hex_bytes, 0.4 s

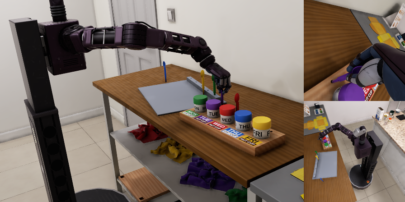R 240 423 1225, 0 100 1, 81 0 -58, 3, tips 12 32 105, 20 46 105, 6 48 105, -8 34 52, -18 33 48. Base. Camera 549, -3 34 94, 100 9 0

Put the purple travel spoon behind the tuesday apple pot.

82C7FB80E7B1774802FFF800800800800800800800800800800800800800800800800800800
